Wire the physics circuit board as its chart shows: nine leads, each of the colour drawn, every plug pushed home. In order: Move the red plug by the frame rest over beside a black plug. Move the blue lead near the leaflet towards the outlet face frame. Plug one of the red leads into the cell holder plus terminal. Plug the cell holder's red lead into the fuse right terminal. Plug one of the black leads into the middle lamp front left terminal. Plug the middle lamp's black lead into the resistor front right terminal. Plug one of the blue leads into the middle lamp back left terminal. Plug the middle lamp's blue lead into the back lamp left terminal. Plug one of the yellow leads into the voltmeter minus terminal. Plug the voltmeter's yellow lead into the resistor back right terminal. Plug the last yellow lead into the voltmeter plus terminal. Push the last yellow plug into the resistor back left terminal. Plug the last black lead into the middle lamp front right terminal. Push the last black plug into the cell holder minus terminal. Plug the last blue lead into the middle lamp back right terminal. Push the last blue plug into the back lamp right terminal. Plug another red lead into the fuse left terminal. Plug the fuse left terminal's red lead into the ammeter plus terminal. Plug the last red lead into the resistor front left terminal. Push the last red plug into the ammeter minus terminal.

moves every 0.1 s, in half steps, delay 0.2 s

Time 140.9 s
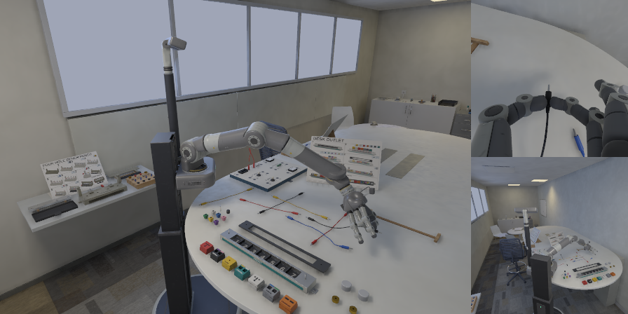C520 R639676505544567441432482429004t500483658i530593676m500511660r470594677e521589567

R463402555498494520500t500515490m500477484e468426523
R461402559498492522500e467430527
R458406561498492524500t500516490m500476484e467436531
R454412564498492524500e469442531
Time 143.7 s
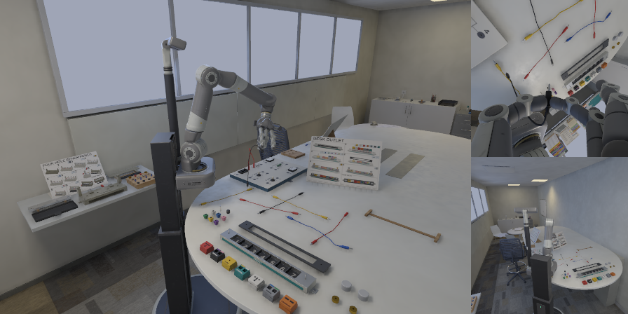C520 R530626622484584449524453415004t500484659i530594676m500511660r470594677e463527612

R440528583508492523500
R457538578508490523500
R467546577510490523500e584530505
R483556575510492521500
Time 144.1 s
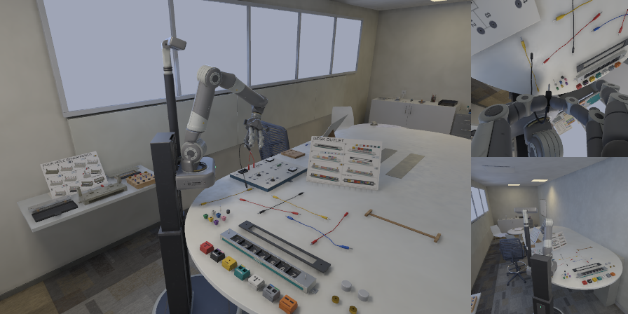C520 R513630641474583450537461416004t500484659i530594676m500511660r470594677e467528615

R500562570508492519500
R516566572509492515500
R530570573509494513500
R544574570507496511500
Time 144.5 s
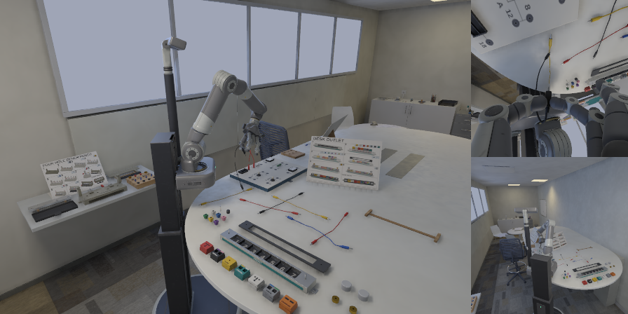C520 R509642657465581452549472417004t500484659i530594676m500511660r470594677e487537618

R558578567505496509500
R564576568505498507500
R562572566506498505500e562588552
R559562559504498502500e548582550
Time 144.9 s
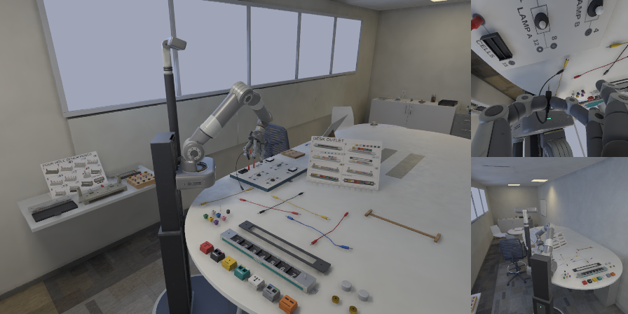C520 R518658673460579454555480419004t500484659i530594676m500511660r470594677e507554629

R557554555e534574551
R552546551
R544538544
R535530535
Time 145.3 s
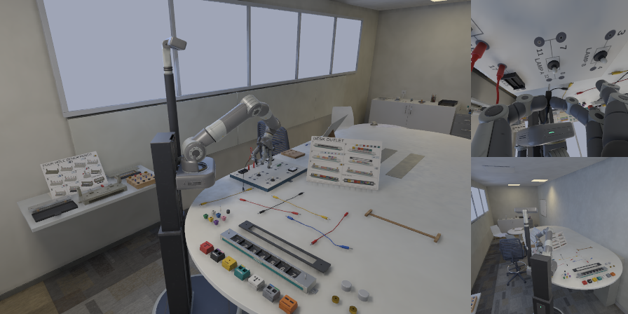C520 R531672686457578454556483419004t500484659i530594676m500511660r470594677e518572641

R528526527
R522520520
R515514513t500515491m500477485
R507506507t500512493i500497501m500482489r500498501
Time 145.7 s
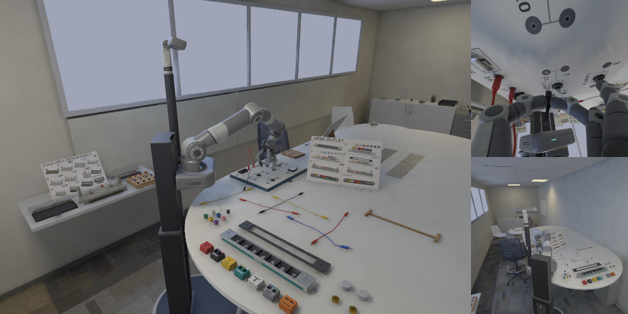C520 R539679695457578455556483419004t500484659i530594676m500511660r470594677e520584650

Rt500509495m500487493r500497501
Ri500498501r500499500
Ri500501500
Rr500502499
